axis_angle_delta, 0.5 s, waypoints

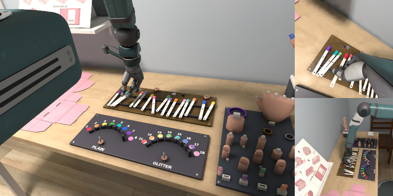R 517 66 853, -52 17 -83, 80 -22 -55, 0, tips 44 45 120, 21 46 120, 5 40 64. Base. Camera -45 -256 1273, 76 33 -56, 34 -93 -9

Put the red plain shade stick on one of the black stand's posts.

position: -6.1 0.7 0.9; rotation: -0.06 0.02 1.00 20.4; thumb: -0.1 0.0 0.0; index: 0.0 0.0 0.0; middle: 0.0 0.0 0.0
base: 0.0 0.0 0.0
